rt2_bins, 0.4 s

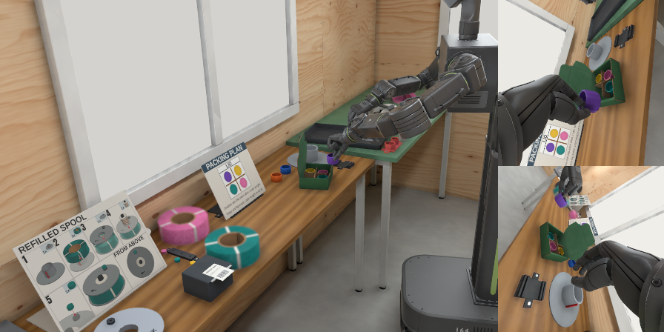R 448 -173 179, 42 1 -91, 59 75 28, 9, tips 13 29 105, 20 50 105, 5 51 106, -8 34 56, -18 33 50. L 497 142 163, 41 6 -91, -52 84 -17, 0, tips 13 -31 104, 14 -43 105, 5 -38 54, -9 -36 48, -18 -35 44. Base. Camera 305 1891 871, 27 -88 -38, -96 -26 -7

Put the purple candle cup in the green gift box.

0 128 128 128 128 128 128 227 128 128 128 128 128 128 128 128 128 128 128 128 128 128 128 151 110 120 137 130 119 255 128 128 128 128 128 128 128 128 128 128 128 128 128 128 128 128 128 128
